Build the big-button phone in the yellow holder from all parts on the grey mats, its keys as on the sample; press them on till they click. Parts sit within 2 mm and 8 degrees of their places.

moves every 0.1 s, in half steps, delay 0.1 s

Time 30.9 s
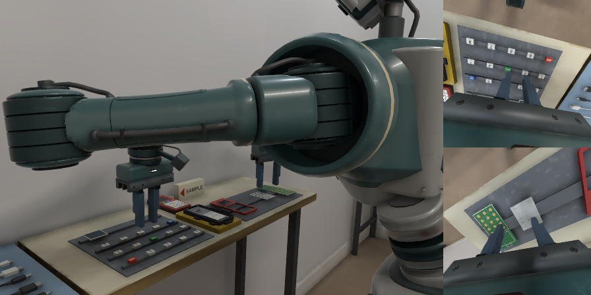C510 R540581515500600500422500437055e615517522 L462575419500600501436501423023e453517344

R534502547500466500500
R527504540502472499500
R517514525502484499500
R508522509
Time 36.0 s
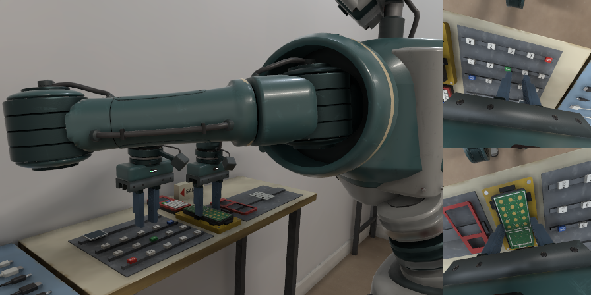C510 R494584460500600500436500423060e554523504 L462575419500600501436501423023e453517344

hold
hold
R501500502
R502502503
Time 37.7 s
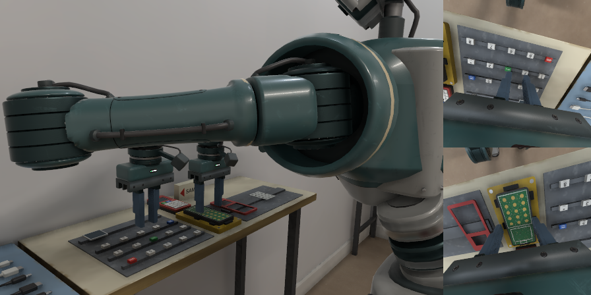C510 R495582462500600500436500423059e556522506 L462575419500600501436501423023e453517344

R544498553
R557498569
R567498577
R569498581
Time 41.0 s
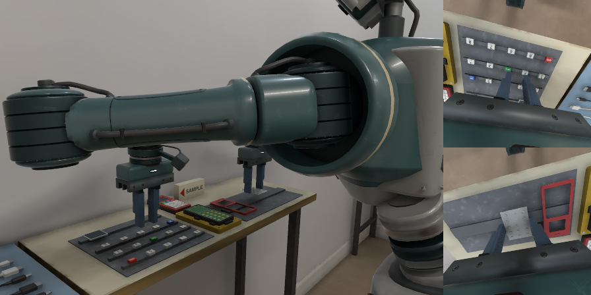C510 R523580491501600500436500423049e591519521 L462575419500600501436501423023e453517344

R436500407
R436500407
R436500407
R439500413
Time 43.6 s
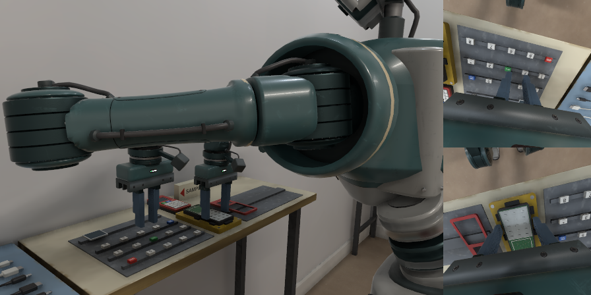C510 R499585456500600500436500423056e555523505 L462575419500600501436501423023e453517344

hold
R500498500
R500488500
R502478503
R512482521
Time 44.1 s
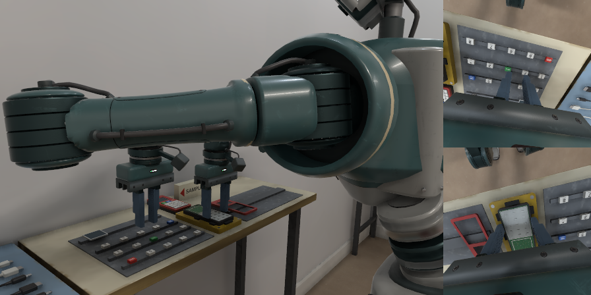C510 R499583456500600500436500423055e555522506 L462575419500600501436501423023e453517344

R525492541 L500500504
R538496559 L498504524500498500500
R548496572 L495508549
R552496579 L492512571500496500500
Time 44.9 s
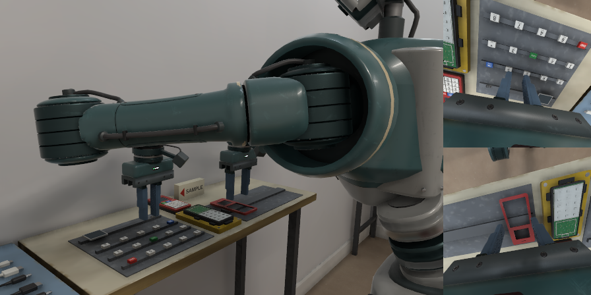C510 R516580483500600500436500423055e584519520 L460578441500600501439500421023e453521369

R547496570 L490514584501496502500
R536496555 L493516561501496502500
R524496539 L496516537
R512498521 L495510516
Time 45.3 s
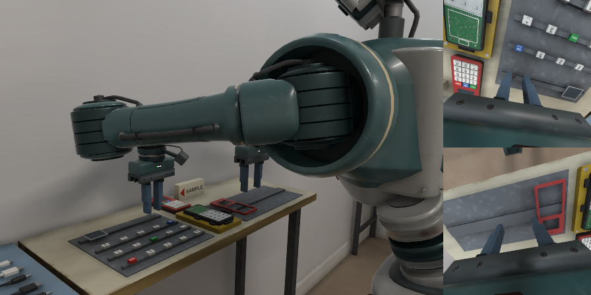C510 R525579496500600499436500423055e596517522 L458582456500600500441500419023e457523382

R504500507
hold
L500500500
L500502500
L500512500
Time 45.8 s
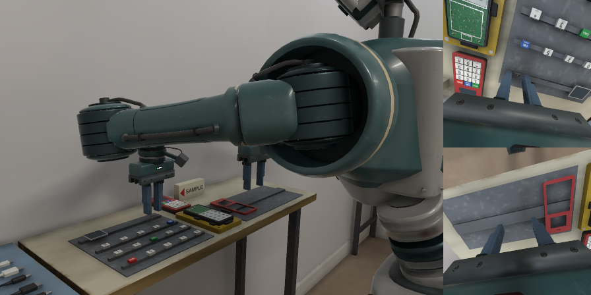C510 R526579498500600500436500423055e597517522 L458582458500600501441500419023e457523383

L502520499
L502516499
L500506500
hold
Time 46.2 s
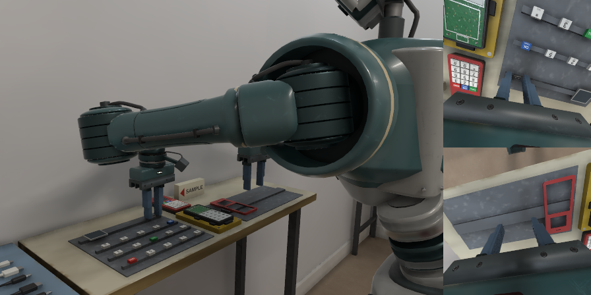C510 R526579498501600500436500423055e597517522 L458585458500600501441500419023e457525383

hold
L500500500500500500488
Le499492503
hold
hold
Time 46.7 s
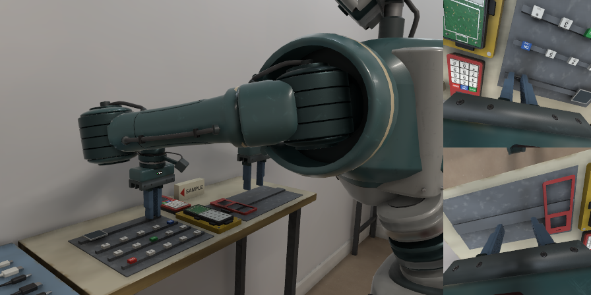C510 R526578498500600500436500423055e597517522 L458585458499600501441500419014e457524383

L505488502
L513464506
L536458519500504500500
L570476534500506500500
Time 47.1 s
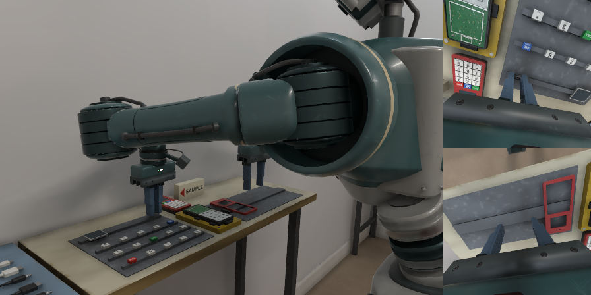C510 R526579498501600500436500423055e597517522 L460581459500600501441500419013e457521384

L589494544500508500500
L591500543500508500500
L573504532500506500500e523500544
L547512522500504500500
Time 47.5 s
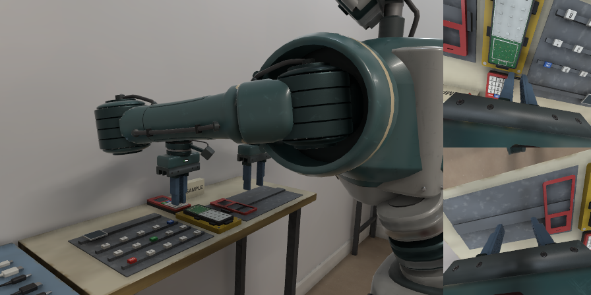C510 R526579498501600500436500423055e597517522 L478579467499600501437500423013e462522395

L520512511
L508508502
hold
L500500500
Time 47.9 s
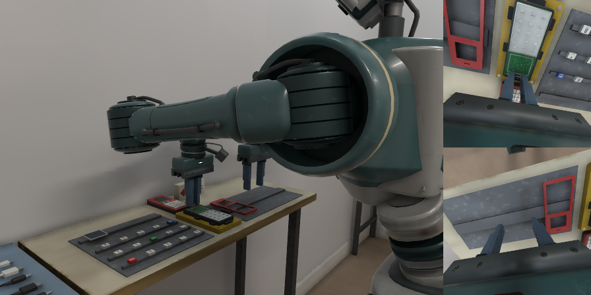C510 R526579498501600500436500423055e597517522 L482581469499600500436500423013e463523397

hold
L497502502
L495504503
L494506506
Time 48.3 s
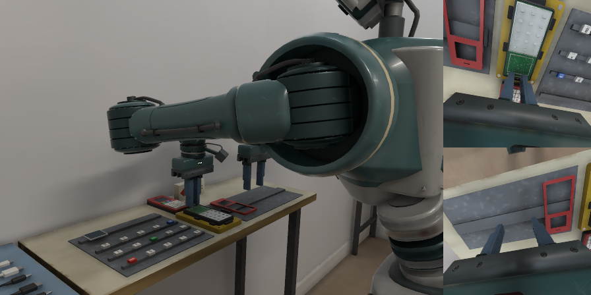C510 R526579498501600500436500423055e597517522 L481582470499600500436500423013e463523397

hold
hold
hold
L501500497
hold
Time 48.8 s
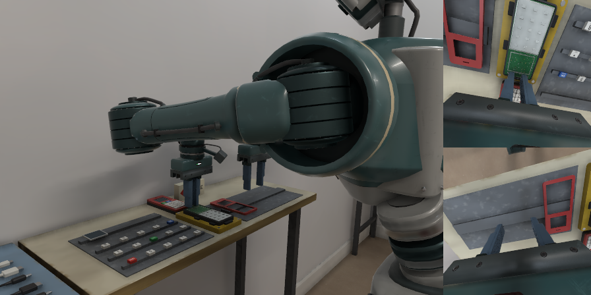C510 R526579498501600500436500423055e597517522 L481582470499600500436500423013e464523397

hold
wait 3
L500502500
L500504500
hold
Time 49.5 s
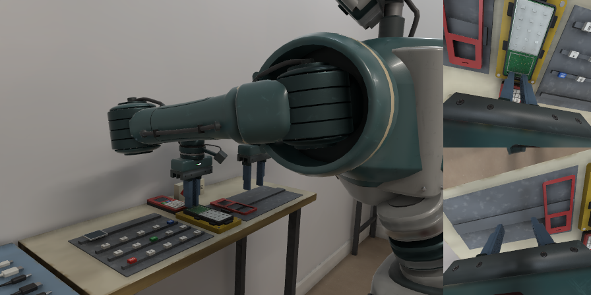C510 R526579498501600500436500423055e597517522 L481582470499600500436500423013e464523397

hold
hold
L501500502500500500503
hold
L500498500
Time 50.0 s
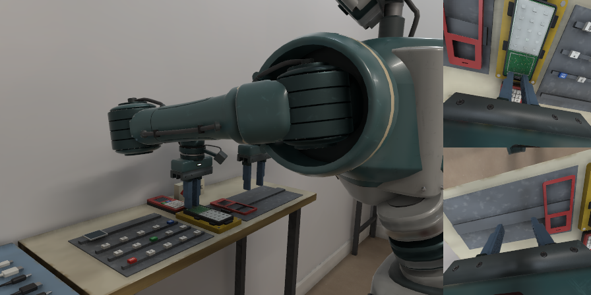C510 R526579498501600500436500423055e597517522 L481582470499600500436500423016e464523397

L499492498
L496490493
L491494484
L491502480
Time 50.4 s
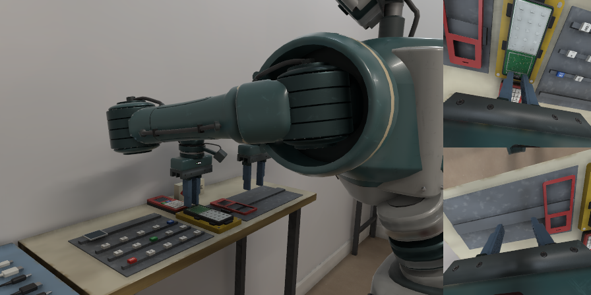C510 R526579498501600500436500423055e597517522 L480581468499600501436500423016e463523395

L496510489
L499512498
L500510500
L500510500
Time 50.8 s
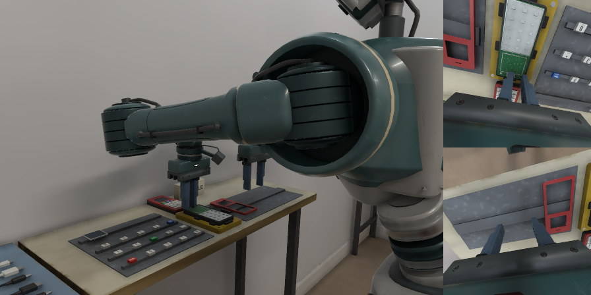C510 R526578498500600500436500423055e597517522 L480582467499600501436500423016e462524394

hold
L500504500
L500494500
L493484495
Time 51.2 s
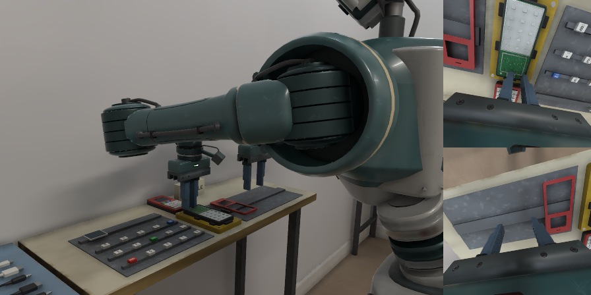C510 R526579498501600500436500423055e597517522 L480582467499600501436500423016e462524394

L479478484
L458484466
L437494450e473490444
L425500441e471490433
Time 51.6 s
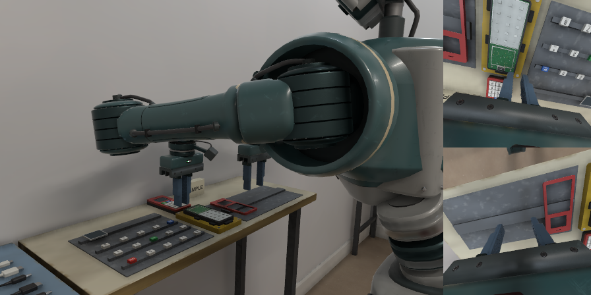C510 R526579498500600500436500423055e597517522 L472579460499600501436500423016e458522386

L423500438e475492431
L423500438e480498433
L423500438e484494435
L422502436
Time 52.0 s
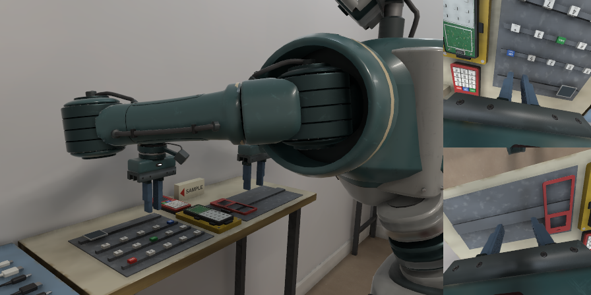C510 R526578498500600500436500423055e597517522 L455579447500600501436500423016e453520372

L422502436
L423500438
L427500440
L437500450
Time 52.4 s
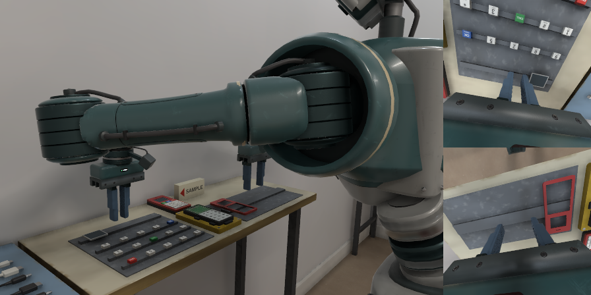C510 R526579498500600500436500423055e597517522 L439579434500600501436501423016e452520359

L453500462
L470500476
hold
hold
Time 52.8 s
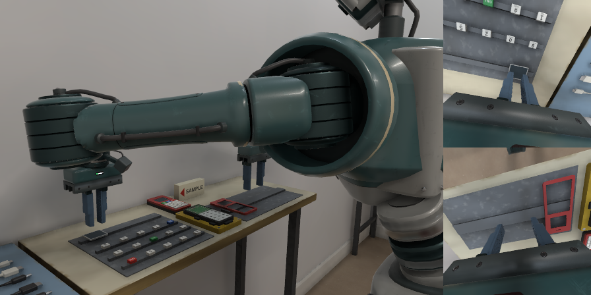C510 R526579498501600500436500423055e597517522 L432579428500600501436501423016e452520355

hold
L500500500
L500502500500500500535
L500514500
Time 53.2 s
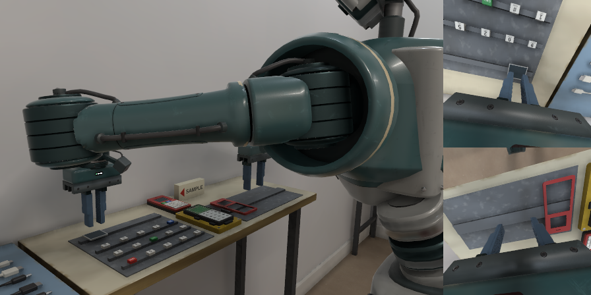C510 R526579498501600500436500423055e597517522 L432579428500600501436500423022e452520355

L500528500
L500532500
L500526500e500504504
L500514500
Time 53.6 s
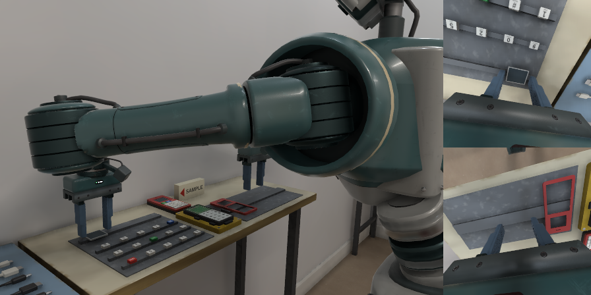C510 R526579498501600500436500423055e597517522 L432585428500600501436500423051e452522356

L500504500500500500500
hold
hold
L500500500500500500487
hold
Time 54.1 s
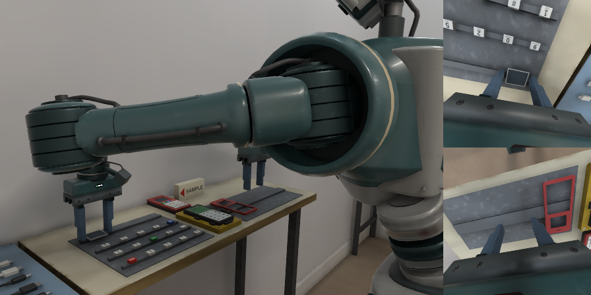C510 R526579498501600500436500423055e597517522 L432585428500600501436500423046e452522356

hold
hold
L504488502
L508466507500500500496
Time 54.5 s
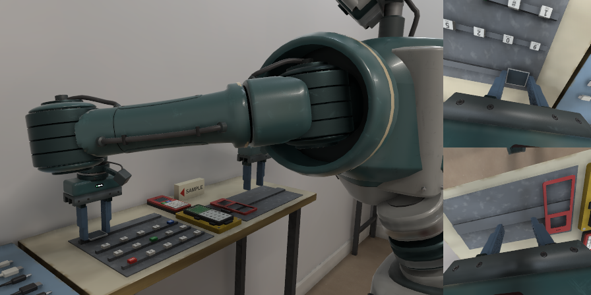C510 R526579498501600500436500423055e597517522 L432585428500600501436500423041e452521356

L525460520
L554476538
L575490552
L583496557e503502549
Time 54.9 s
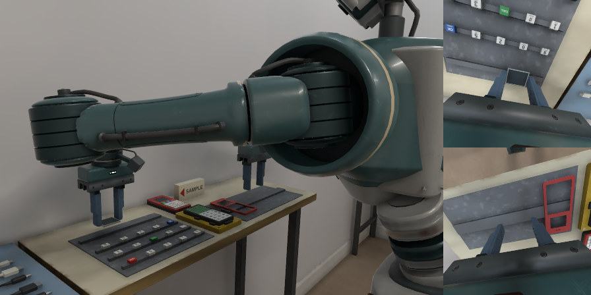C510 R526579498501600500436500423055e597517522 L442579435499600500436500423041e452520361

L584498558e505500553
L584500558e507502558
L583500557e511504560
L584500558e515506563
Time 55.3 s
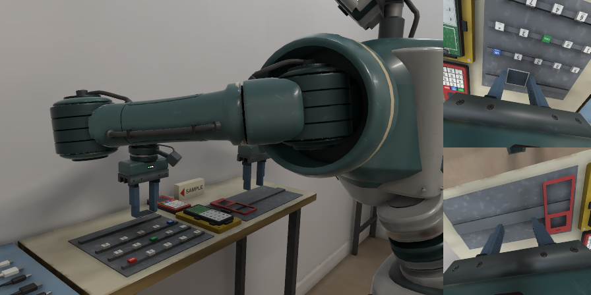C510 R526578498501600500436500423055e597517522 L460579447499600500436500423041e454520373

L584500558e519506565
L583500557e522504568
L579500554
L573500551
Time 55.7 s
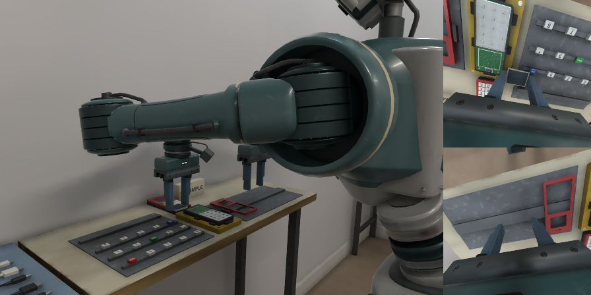C510 R526579498501600500436500423055e597517522 L478579460499600500436500423041e458521388

L557504539
L536510523
R500500500 L518512511
hold
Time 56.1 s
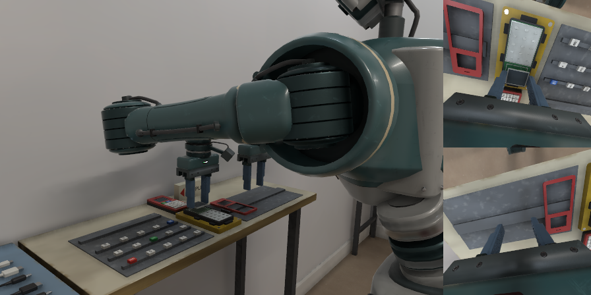C510 R526579498501600500436500423055e597517522 L486581465499600500436500423041e462523395

L501502502
hold
hold
L500504500
L499510498
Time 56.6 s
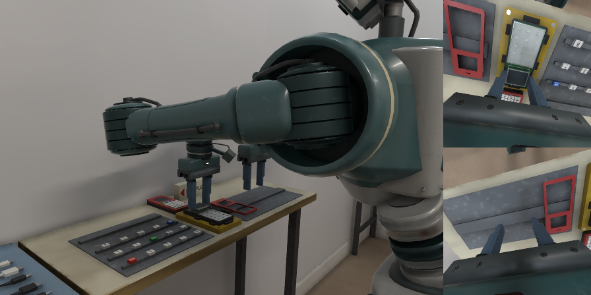C510 R526579498501600500436500423055e597517522 L486581466500600500436500423041e462523395

L501510497
L500506500
L500502500
L500502500
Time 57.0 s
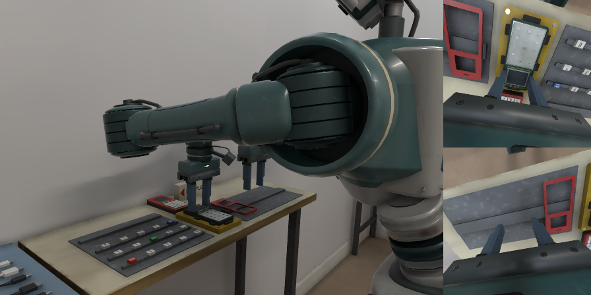C510 R526579498501600500436500423055e597517522 L486583466500600500436500423041e462524395

hold
hold
L500500500500500500515
L500500500500500500506
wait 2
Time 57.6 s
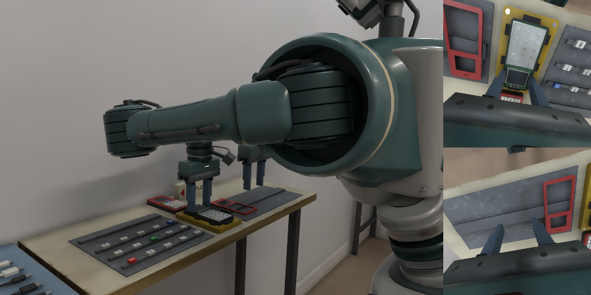C510 R526579498501600500436500423055e597517522 L486583466500600500436500423047e462524395

hold
L500494500
L500486500
hold
L500496500
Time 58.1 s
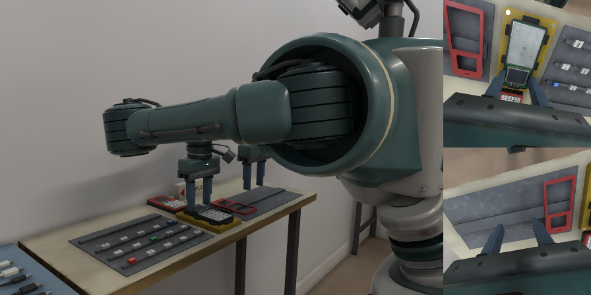C510 R526579498501600500436500423055e597517522 L486581465500600500436500423047e462523395

hold
hold
L500500500500500500474
hold
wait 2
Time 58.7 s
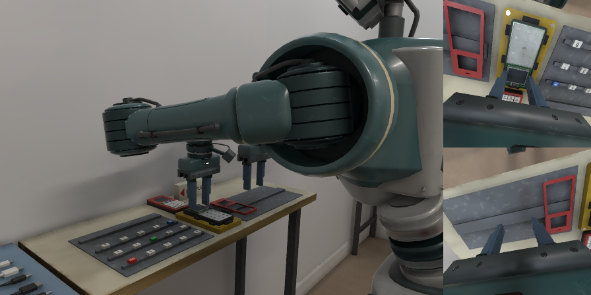C510 R526579498501600500436500423055e597517522 L486581465500600500436500423029e462523395

hold
hold
L500504500
L500512500
